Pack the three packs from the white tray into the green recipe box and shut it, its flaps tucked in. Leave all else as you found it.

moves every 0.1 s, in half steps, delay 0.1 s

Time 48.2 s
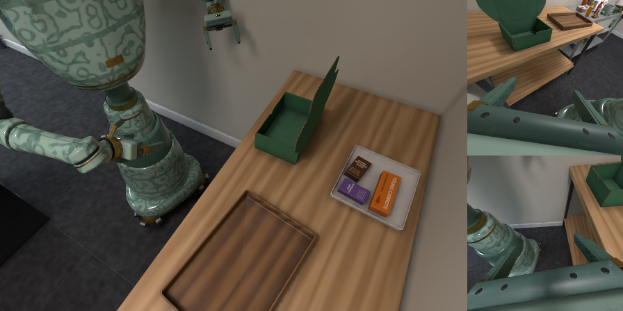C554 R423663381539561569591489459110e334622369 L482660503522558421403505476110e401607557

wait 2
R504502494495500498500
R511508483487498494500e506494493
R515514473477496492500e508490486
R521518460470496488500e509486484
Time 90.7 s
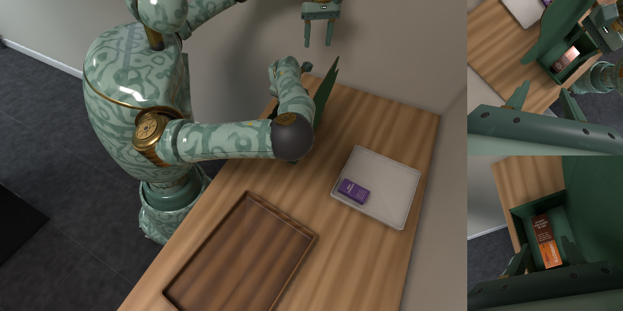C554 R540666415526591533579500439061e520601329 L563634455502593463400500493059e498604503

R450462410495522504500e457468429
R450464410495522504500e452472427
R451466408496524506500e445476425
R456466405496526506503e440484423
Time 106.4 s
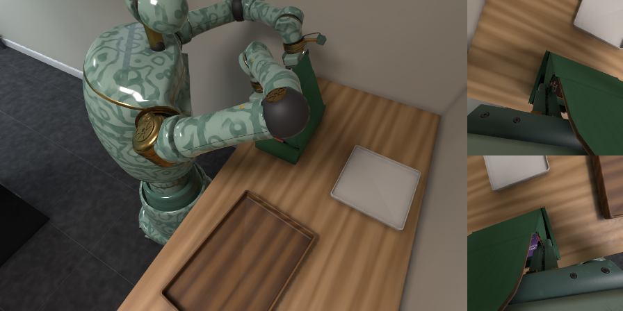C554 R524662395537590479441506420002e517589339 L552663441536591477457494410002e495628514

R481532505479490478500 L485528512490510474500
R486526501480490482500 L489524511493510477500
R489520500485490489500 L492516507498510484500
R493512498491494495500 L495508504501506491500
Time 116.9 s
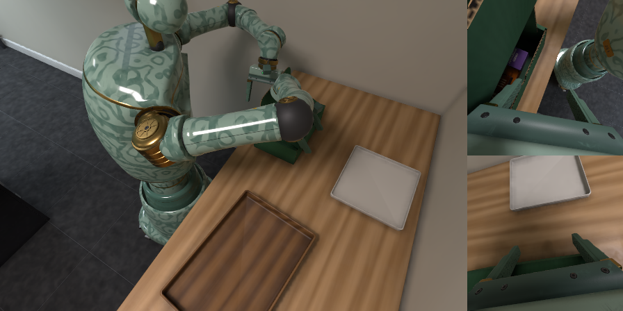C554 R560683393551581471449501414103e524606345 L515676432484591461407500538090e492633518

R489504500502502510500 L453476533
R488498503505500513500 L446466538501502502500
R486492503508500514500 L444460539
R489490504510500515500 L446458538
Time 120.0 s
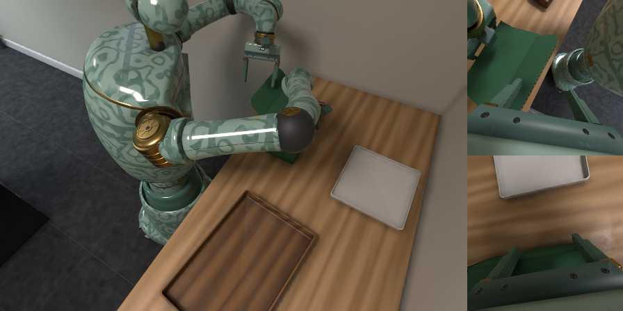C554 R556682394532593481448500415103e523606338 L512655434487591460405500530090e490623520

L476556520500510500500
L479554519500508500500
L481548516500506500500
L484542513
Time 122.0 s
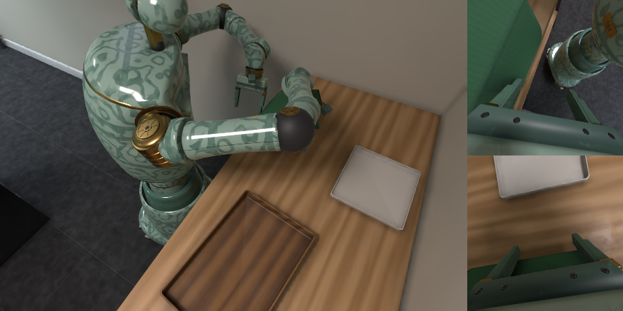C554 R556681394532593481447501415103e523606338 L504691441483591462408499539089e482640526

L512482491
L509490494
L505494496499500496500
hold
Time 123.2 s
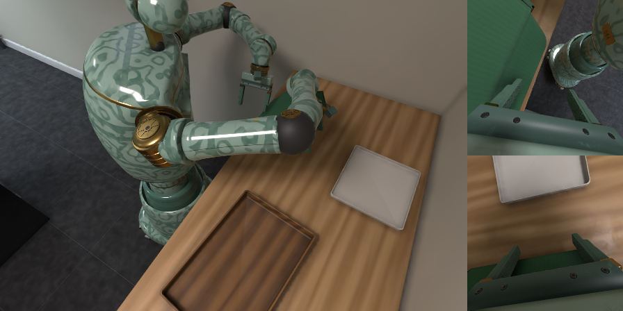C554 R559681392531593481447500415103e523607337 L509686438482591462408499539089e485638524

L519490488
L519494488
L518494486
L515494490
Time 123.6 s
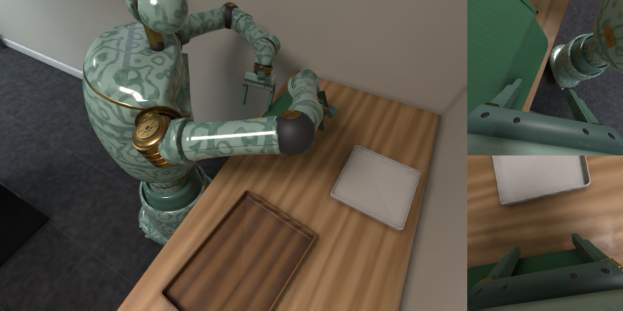C554 R560681391531593481447501415103e523607336 L511685436482591463408498539088e488637521

hold
hold
hold
L502504499
L495514504
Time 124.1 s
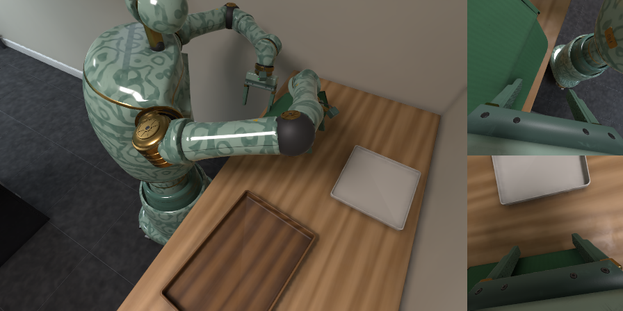C554 R560681391531593481446501416103e523607336 L512685436482591463408497539088e489637521

L490522506
L486528508
L490528506
R499508498 L493522505
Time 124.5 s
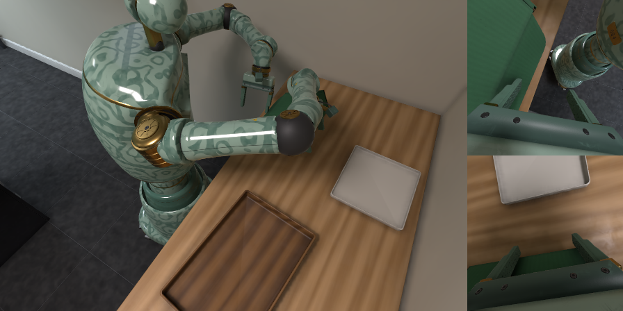C554 R560681392531593482447501415103e523607336 L510688437484591461408501539089e486639523

R503516497
R508528493 L503506497
R508536493 L507502495
R506542493 L507502495
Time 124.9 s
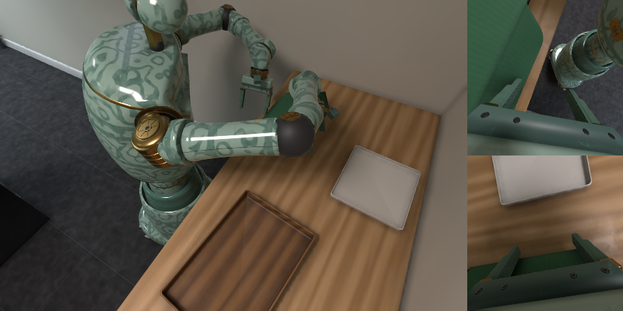C554 R562683390531593482446502416103e523609335 L509690437485591461408501539089e485640523

R503544497 L507502495
R503542497 L507502495
R505540496 L509504494
R503536497 L509504494
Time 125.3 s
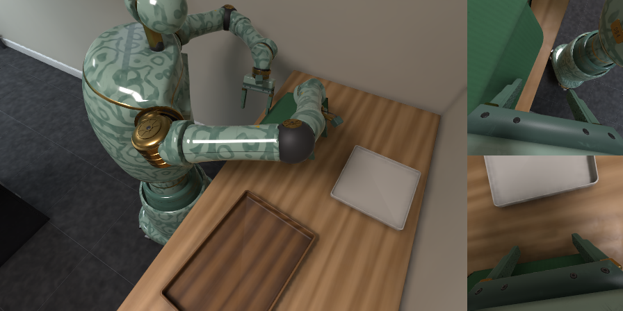C554 R563688389528594483446501416103e524612335 L511689437485591461408501539089e486640522

R498526501
L500508500
R496512506 L486508508
L471506518
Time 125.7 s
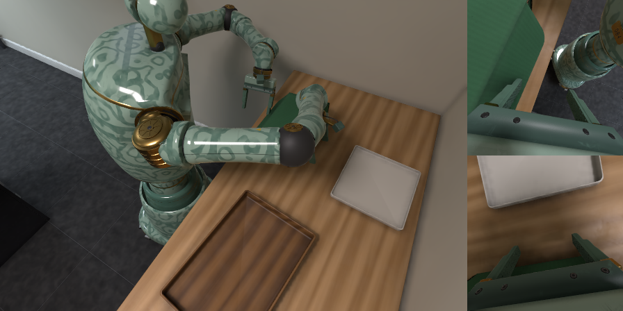C554 R564692388528595483447501415103e524615336 L511688436486591461408502539089e486640523

L461500526
R502496499 L455490528
R498486501 L458488525
R494474502 L469488519
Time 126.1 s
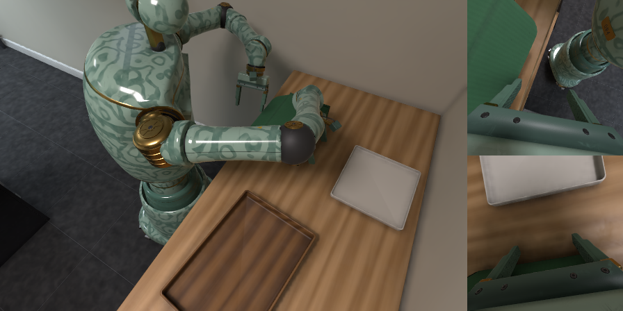C554 R564693389531593481447500415103e524615336 L504688441484591461408501539090e481639528

R490466506 L482492509
R486460508
R483460511
R485466510 L500500500
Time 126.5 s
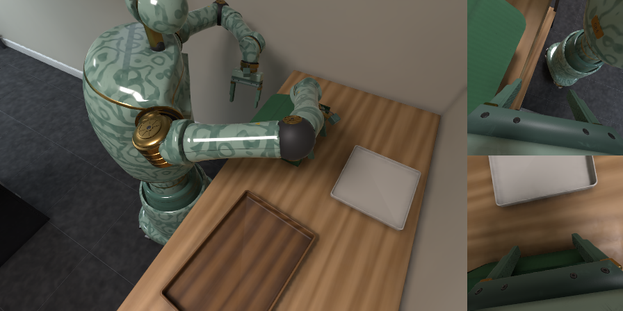C554 R562685390532593480448500415103e523609336 L500687444484591462408500539090e478638530

R490482506
hold
hold
L507504495
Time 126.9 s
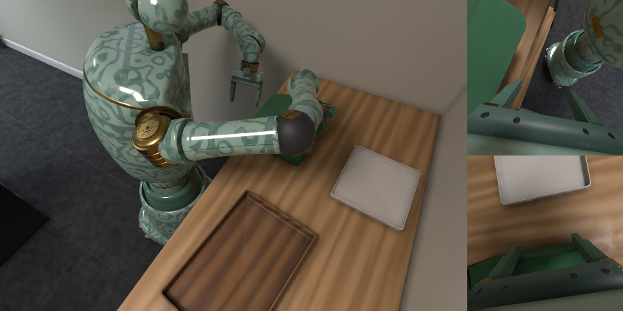C554 R560682391532593480448500415103e523607337 L500687444483591462408500539090e478638530

L516510492
L517510489
L515508490
L513506490
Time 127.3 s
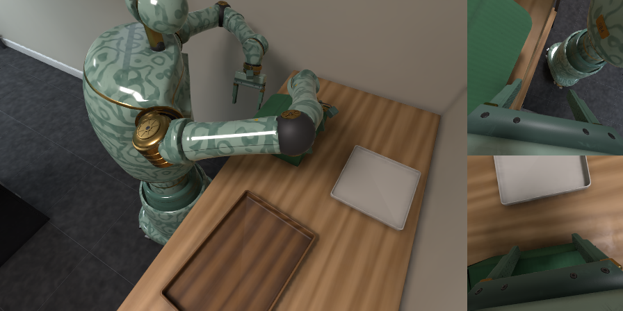C554 R560682391532593480448500415103e523607337 L503689442483591462408500539090e481639528

L513506490
L513504489
L516500487
L520490486
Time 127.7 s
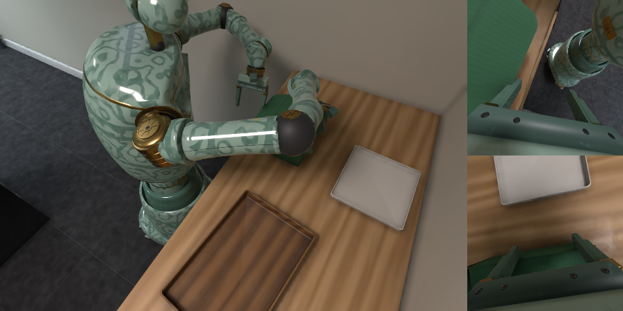C554 R560682391532593480447500415103e523607337 L505690440483591462408499539089e482640526

L526482483
L531474481
L534466478
L535456475
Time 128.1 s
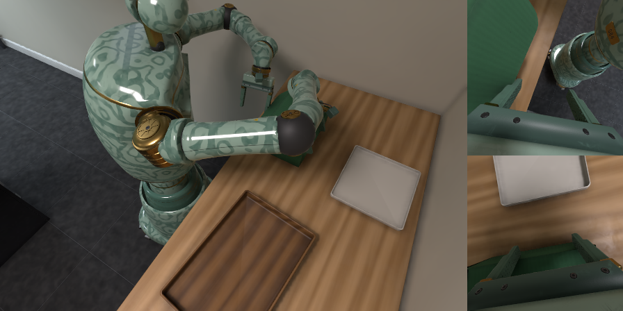C554 R560682391532593480447500415103e523607337 L510687437483591462408499539089e487639522

L537450475
L539458474499502498500
L539472474
L530486478
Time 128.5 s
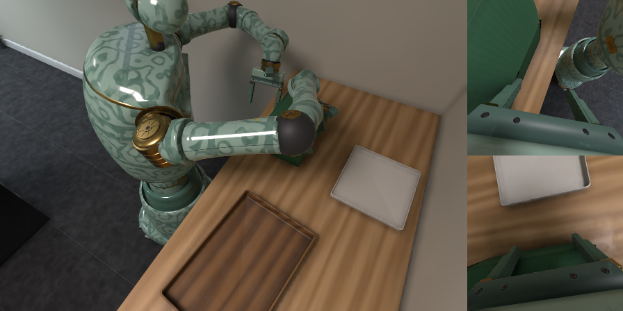C554 R560682391532593480447500415103e523607337 L518678432483591462408499540089e493634516

L518494486
L508496493
L503498497
hold
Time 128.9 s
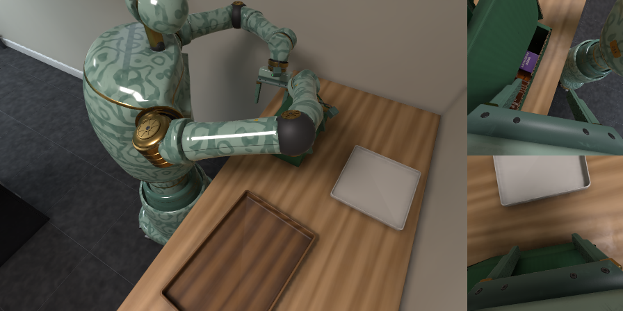C554 R560682391532593480447500415103e523607337 L523676429483591462408500540089e496632512

hold
R500502500495498493500
R502506499490498487500
R505510496489498483500 L498500501
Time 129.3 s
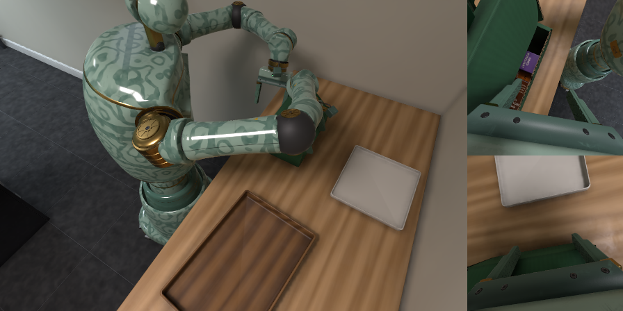C554 R561681391537590478447501415103e523606338 L523676429483591462408500540089e496632512

R507516495486498482500 L499500503
R510518492486498482500 L495500504
R509518490486498482500 L493500505
R509518490487500484500 L491498506
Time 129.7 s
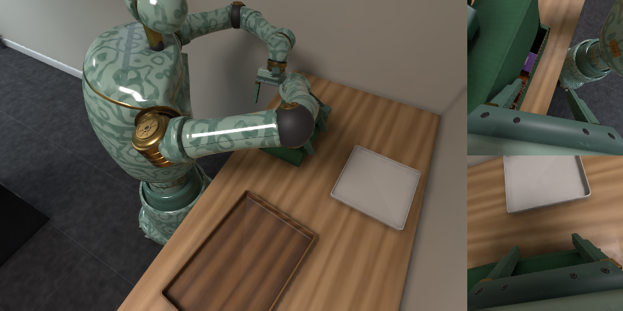C554 R563682390548583472448502415103e523606342 L522677430483591462408499540089e495633513

R507518491487500488500 L491496506
R505518491489498494500 L495496504
R502516495492498497500
hold
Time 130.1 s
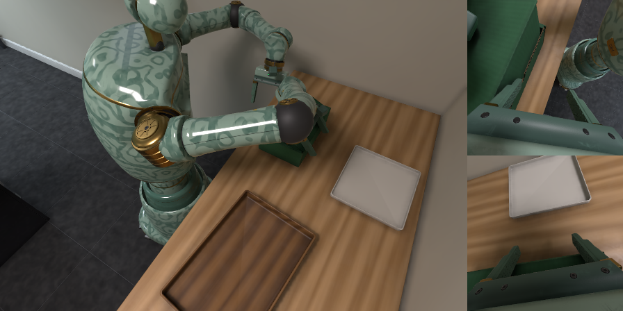C554 R564683390553579470448502415103e523606343 L520676430483591462408499540089e495633514

hold
hold
R493488494494500500500 L492488518500492500500
R484464491494500502503 L485480538500484500503
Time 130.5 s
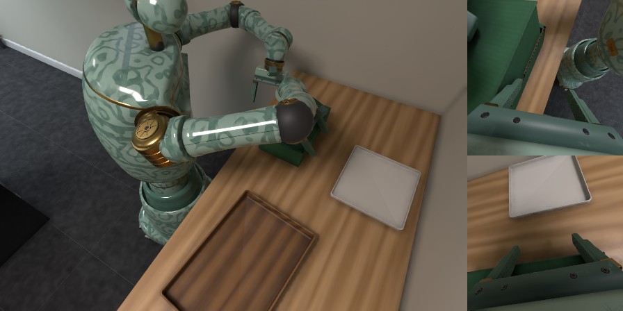C554 R563683389552580469447501415103e523605343 L520676432484591462407499538090e493632516

R470440484500500504500 L490482551497476499500
R454432471506500510500 L504490554497470499500
R445440457509502518500 L519496553500468500500
R436450446513504523503 L526498550501466502503
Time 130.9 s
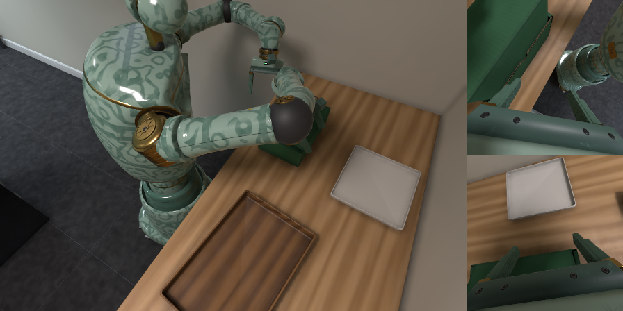C554 R554669383546584472447500415106e519596332 L520673444493591458402500517092e484632526

R424460444515504526500 L529500547500464500500
R414472446518502529500 L530502544500464500500
R406492457519502531500 L531502541500466500500
R402510470519502531500 L537500539500466500505
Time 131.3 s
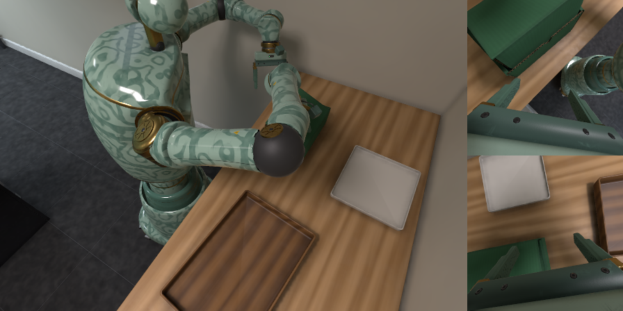C554 R539663373530594482446501416109e512595316 L526673453502590457400499493095e479633530

R402528487519500531500e480534448 L540502536500466500500
R406544500518500529500e490540463 L541502533500466500500
R416556511514502525500e505542485 L545502532502464499500
R430562519510500520500e515546500 L549502526502464499505
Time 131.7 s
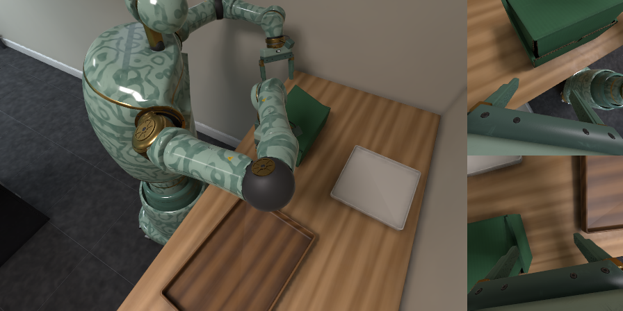C554 R518671371509599495446501416109e508602304 L535674460513590460405499467100e476633532

R447560523508500514500e520544514 L552502523500466500500
R458556523506500509500 L552504518500466500500
R470548522 L552506512502466499500
R481538518 L554508507502466499504
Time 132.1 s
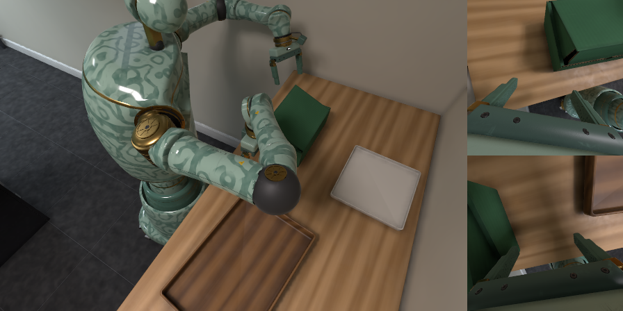C554 R507685377500600499446500416109e513612307 L548675465524591466419499441105e479633529

R489522511 L558510499502464499500
L556516489502464499500
L550530480500468500500
L541544479499472498500
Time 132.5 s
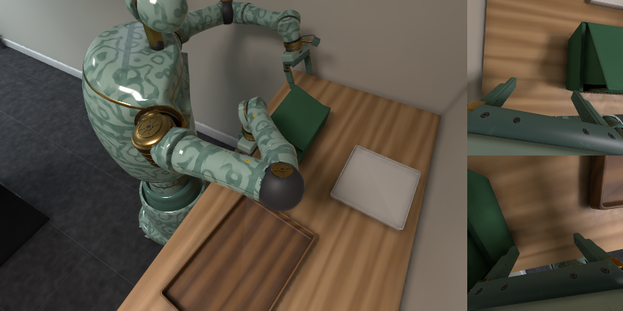C554 R506688378500600500446500416109e515614309 L560678464531591473435499424109e485634525

L525548482501482497500
L508542486502492499500
L500524494
hold
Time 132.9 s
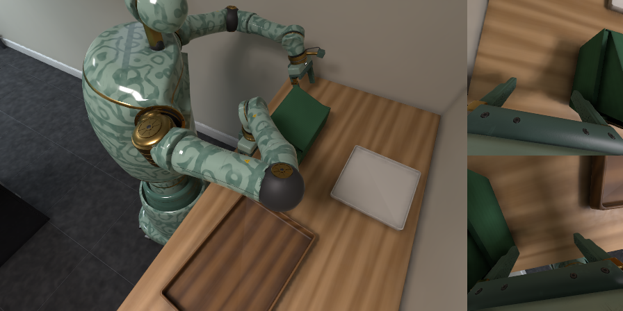C554 R506688378500600500446500416109e514614309 L564688461534591477445500417109e489639519

hold
hold
R505500507 L496500495
R508500514 L494500491
R508500514 L494500491
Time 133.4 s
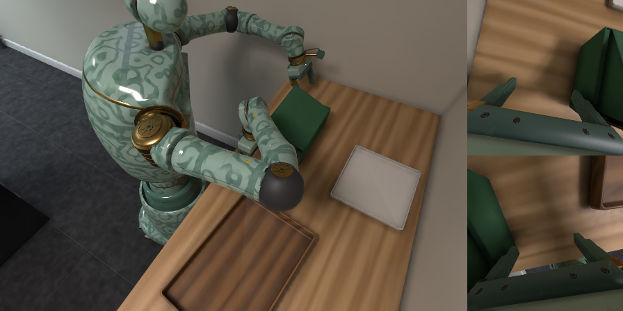C554 R506688379500600500446500416109e515614310 L564688460534591477445500417109e489640519

R506500509 L493498494
R504498505 L496498495
hold
hold
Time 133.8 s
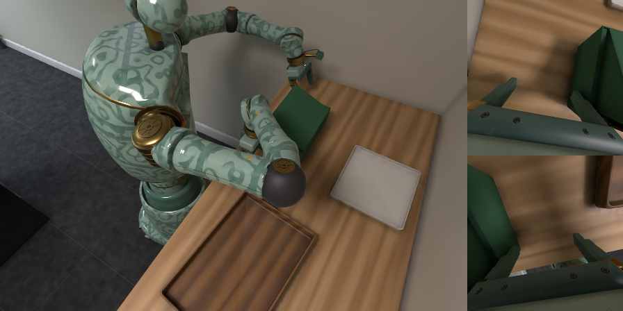C554 R507688380500600499446499416108e516614311 L563688460534591477445500417108e489640519

L495500493
R501498504502500499500 L495498493
R503492501504500505500 L497494493502500506500
R506484500508500510503 L501486491506500510500
R510474498512500515500 L505476490510502515500
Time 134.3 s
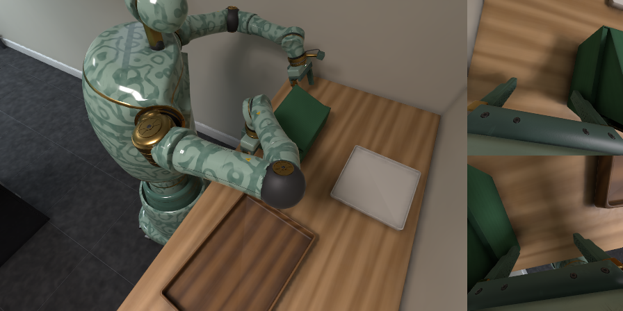C554 R508687380496600502446499416109e514615309 L564687459531593480445500416108e491638517

R514468497514500520500 L506470487512502521500
R517464495518500523500 L509468486514500525500
R519464493518500525500 L511466483517500526500
R520464492518500523500 L512468480517500526500
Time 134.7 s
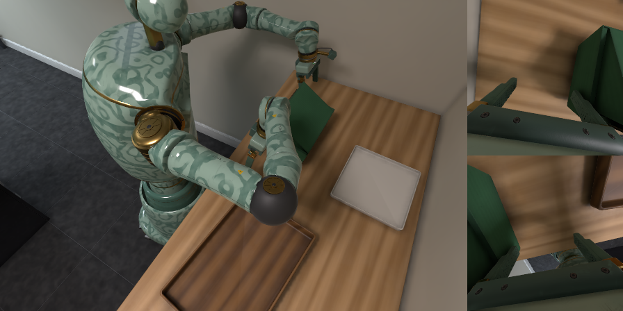C554 R510680378478597513446499416109e509616301 L567681458515599491445500417108e500629506

R520468492517502521500 L512470482514500525500
R519472495516502519500 L511472483513500523500
R519474493515500518500 L511476483512502521500
R519476493513500516500 L511480483509502518500
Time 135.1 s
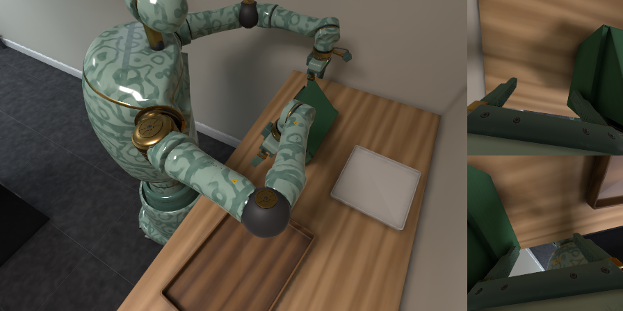C554 R514674376463590524446500416109e506617297 L570676456497600502445500417108e507620488

R517480493511500513500 L509482484508500516500
R514486497508500510500 L507484484507500512500
R510490498507500508500 L505488485505500507500
R507492502 L500492489503500503500
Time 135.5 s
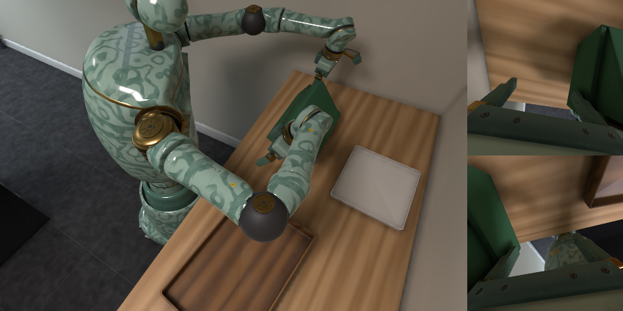C554 R517671374455585528446500416108e506618296 L572673454488599507445499416107e509619474

hold
hold
R497504508495500493500 L492506497496502495500
R489512511492500484500 L486512501490502487500
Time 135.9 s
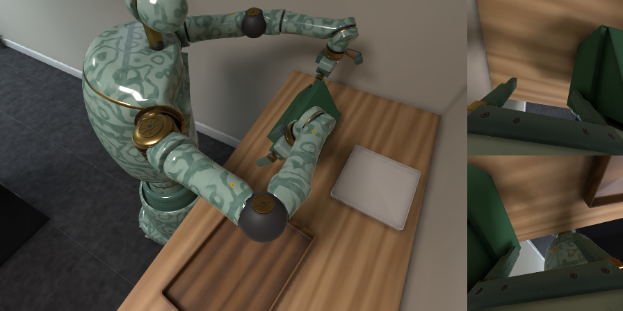C554 R516671374455585528446500416108e506618296 L572673454489599507445500417107e509618473

R483520517487500477500 L479520506486500480500
R481524518483500474500 L475522508482500477500
R481528518483500472500e516486519 L474526506480500476500
R483530517485500472500e518484525 L474526506479502474500
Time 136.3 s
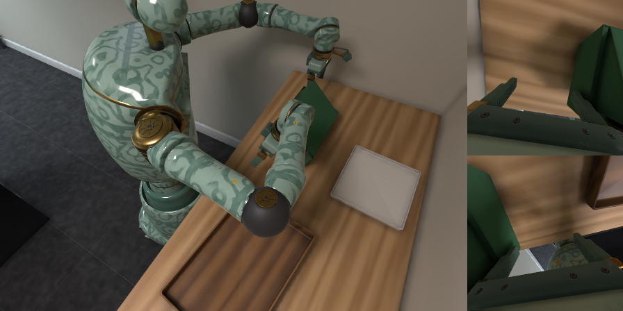C554 R512677377472594517445499416108e508616299 L568678457507600496445500416107e504624498

R484528515485498474500 L476526505482502475500
R486526514488498475500 L480524504482500477500
R489526511489500478500 L483524500486500480500
R491524510488500481500 L485522500486502482500
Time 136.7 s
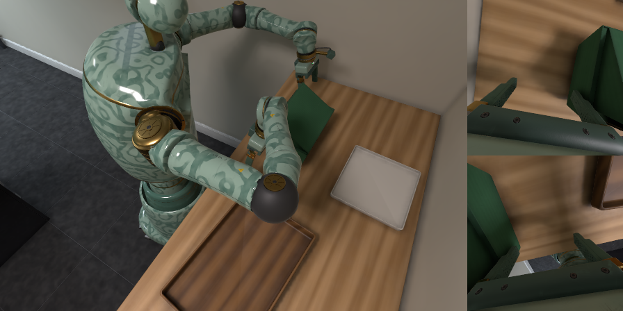C554 R509683379487599508446500416109e511614303 L565683459523596485446500416108e497631511

R495520509489498483500 L487518499488502485500
R497516508492498486500 L488514498491502488500
R498510507496500491500 L491508495494502491500
R499504503498500494500 L494504496496500495500
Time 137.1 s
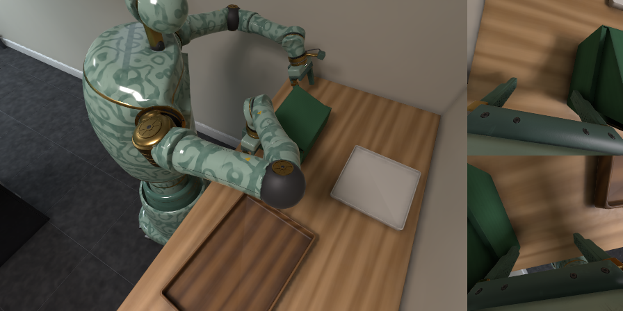C554 R508687380499600500445500416108e515614311 L564687460534591478445500417107e490638519

R493504492 L502504506
R487502484 L508504514
R488500485 L507502512500502500500
L502498506
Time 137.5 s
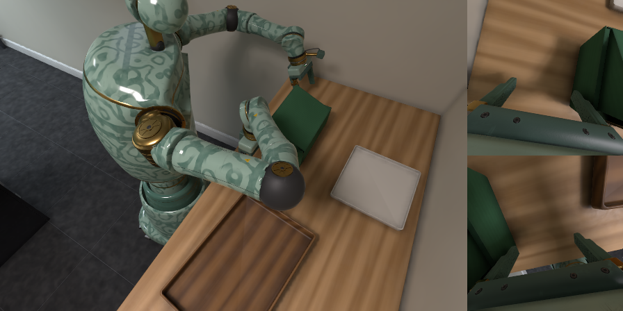C554 R506688378500600500445500416110e514614309 L565688461534591477445500417109e489639519

hold
hold
R510478492499498498500 L499472503
R521454481498498494500 L497444503500504500500
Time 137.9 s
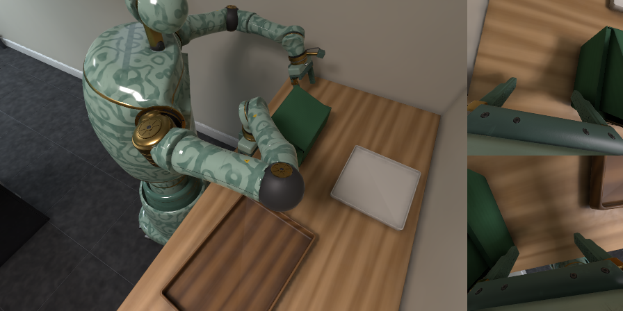C554 R507686377500600500446500416110e514613308 L565686462534591477445499417109e489638520

R531440475493498488500 L492422501500512500500
R538434472489496483500e480444493 L487414499500522500497
R548430470485496478500e477438496 L481418497500530500500
R556428467483496472500e476442499 L474428493500534500500
